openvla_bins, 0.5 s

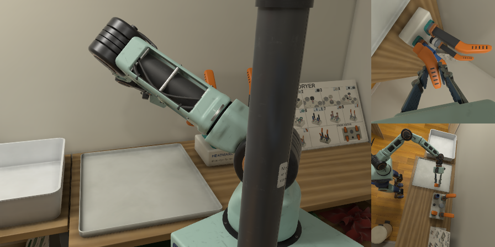R 40 -62 1155, 78 33 54, -5 -82 56, 31. Base. Camera 608, 1 -94 -35

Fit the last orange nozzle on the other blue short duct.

186 97 147 138 154 74 0 128 128 128
